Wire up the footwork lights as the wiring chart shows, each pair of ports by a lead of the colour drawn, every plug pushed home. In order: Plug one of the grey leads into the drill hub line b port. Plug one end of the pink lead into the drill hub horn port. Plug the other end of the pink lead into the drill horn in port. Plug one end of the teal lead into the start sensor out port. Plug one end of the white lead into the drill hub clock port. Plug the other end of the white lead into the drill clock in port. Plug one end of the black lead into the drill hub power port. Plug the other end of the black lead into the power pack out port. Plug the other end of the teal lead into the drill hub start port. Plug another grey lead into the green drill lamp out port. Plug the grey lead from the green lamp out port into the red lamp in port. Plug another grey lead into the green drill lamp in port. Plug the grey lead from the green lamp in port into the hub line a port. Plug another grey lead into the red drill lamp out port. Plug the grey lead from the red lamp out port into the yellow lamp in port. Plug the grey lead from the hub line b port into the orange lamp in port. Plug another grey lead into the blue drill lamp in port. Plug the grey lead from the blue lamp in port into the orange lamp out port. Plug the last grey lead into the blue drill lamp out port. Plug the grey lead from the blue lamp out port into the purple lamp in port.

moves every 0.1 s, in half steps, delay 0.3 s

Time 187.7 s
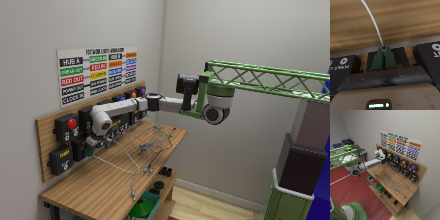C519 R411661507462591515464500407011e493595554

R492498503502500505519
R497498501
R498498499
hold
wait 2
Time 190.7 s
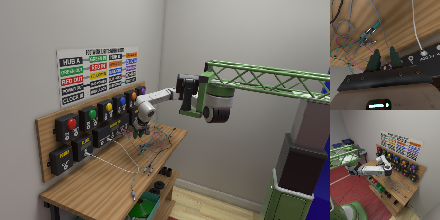C519 R472655561475590535418500443030e540587598

R571514614500532500500e602506514
R571512614500532500500
R572512613500532500500
R572510613500532500500
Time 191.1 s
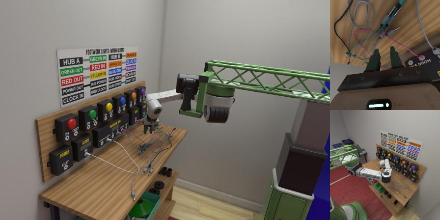C519 R485658582483591539408500461030e562587604

R572512613500532500500e576506495
R572512613500532500500e568508493
R572512613500532500500e559506493
R572512613501530498500e548506492
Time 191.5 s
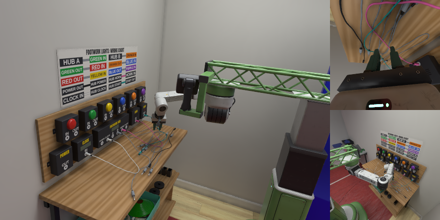C519 R502661609494591542401500486030e581587605

R572512613501530498500e539510492
R570512612502532501500
R570514612502532501500
R566514607500530500500
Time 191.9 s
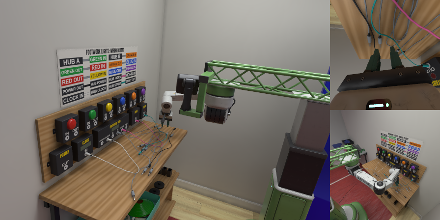C519 R517663633504591542400500508030e594589604

R560512600500528500500
R543510576502520501500
R527506549502514501500
R513504524
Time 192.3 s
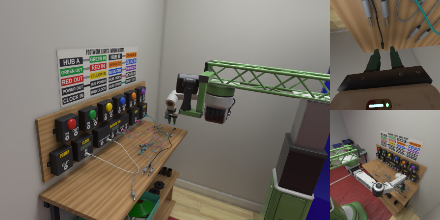C519 R532667656513591540405500531030e598591603

hold
hold
hold
hold
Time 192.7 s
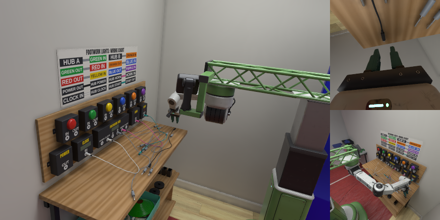C519 R537668665516591539408500539030e597593603

R500512500500502500500
R501526498
R499548497500504500500e492536498
R501558498501504498500
R501558498
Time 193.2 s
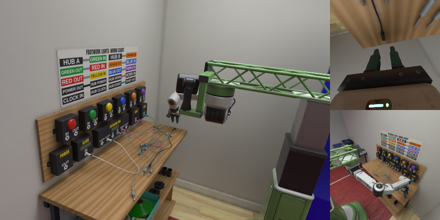C519 R537668665516591539408500539030e597593603

R501546498500502500470
R501530498
R501516498
R500504500
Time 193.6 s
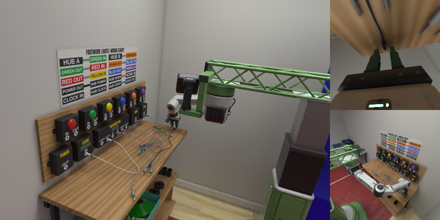C519 R537678665518591539409500541030e594600603

hold
hold
hold
hold
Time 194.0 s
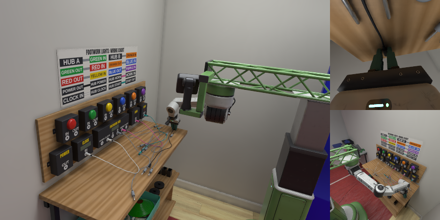C519 R537684665518591538409500542012e594603602

hold
R500486500
R500468500
R500442496500498500500
R495424487500494500500
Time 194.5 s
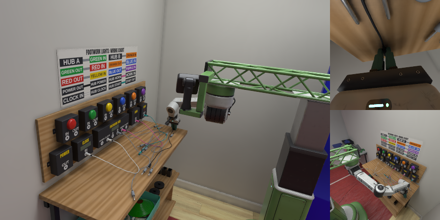C519 R537684665518591538409500542011e594603602

R484414468503484499500
R475416446503474499500
R465420425503464499500e534450494
R459422414504458497500e529450492
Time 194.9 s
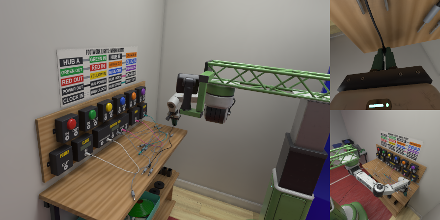C519 R536671663516590540408500539011e596596603

R457422406505456498500e525446490
R456422403504456500500e520450490
R454424402504456500500
R453424404504454500500
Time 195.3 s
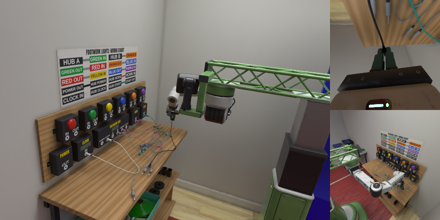C519 R529654647506589546401500513011e603585601

R454424402504454500500
R454422402504454502500
R452422401504456502500
R454424402504456502500
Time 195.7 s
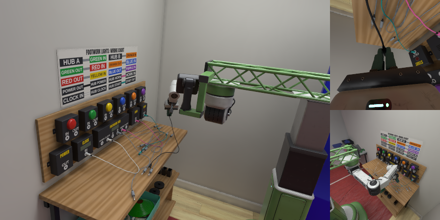C519 R520638627491587549402500481011e606574599

R452424401504454502500e489466495
R452422401503454504500
R452422401503454504500
R453422400503454504500
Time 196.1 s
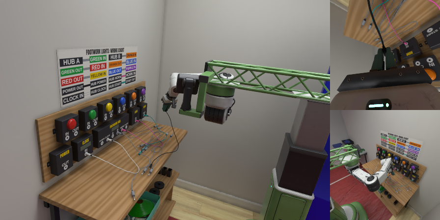C519 R511624609477585547411500455011e605563597

R453422400503454504500
R454422398502454505500
R455420400502454505500
R457418406503456508500e450510516
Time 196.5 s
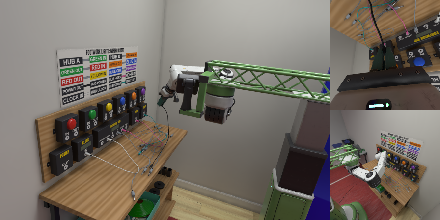C519 R501606585459584537433501425011e602556596

R464406423506460516500e460524518
R472392444508464524500e484516510
R480376468510468534500e512512503
R485370486509472540500e524524505
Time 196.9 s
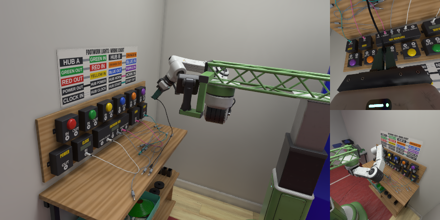C519 R493592567448581525457501410011e593552597

R491376496507476541500e523532507
R492390498506480538500
R494406499504484533500
R496418500502486528500
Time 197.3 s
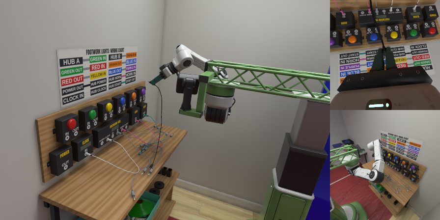C519 R488564559424563514482500402011e593556598

R496424498501486525500
R497424496501486525500
R497424496501486525500
R499424497500486527500
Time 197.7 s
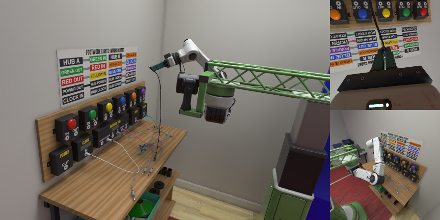C519 R487545559411545506494500400011e595561600

R497418496499486529500
R497410496497484530500
R498402495496482531500
R500402496496482531500
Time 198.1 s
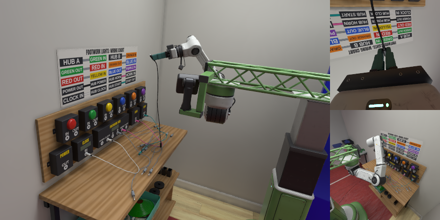C519 R487531558405530497503500400011e592565601

R502420496496486527500
R501446498498490519500
R501472498499496511500
hold
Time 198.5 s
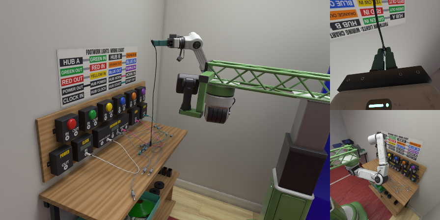C519 R487510557402507484516500401011e585568603

hold
hold
hold
hold
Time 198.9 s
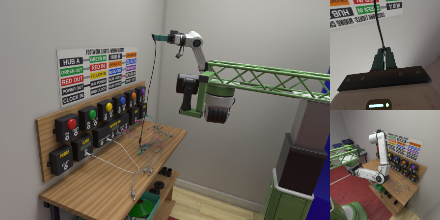C519 R487504557402500481519500402011e581569603

hold
hold
hold
hold
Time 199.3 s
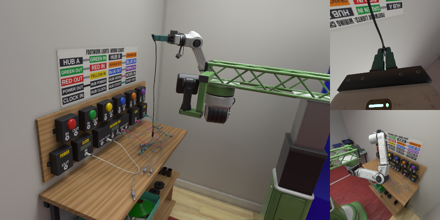C519 R487505557402500481519500402011e581569603

hold
hold
hold
hold
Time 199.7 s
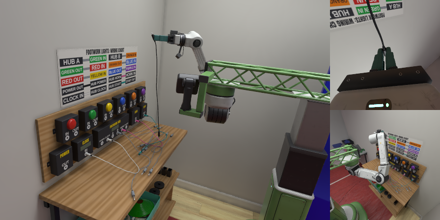C519 R487505557402500481519500402011e581569603

hold
hold
hold
hold
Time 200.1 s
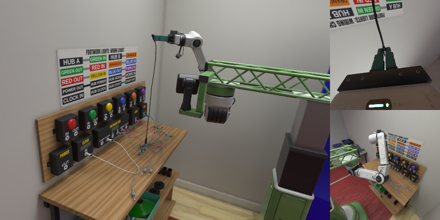C519 R487505557402500481519500402011e581569603

hold
hold
hold
hold
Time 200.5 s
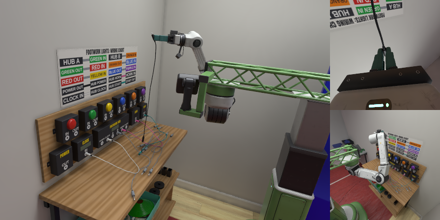C519 R487505557402500481519500402011e581569603

hold
hold
hold
hold
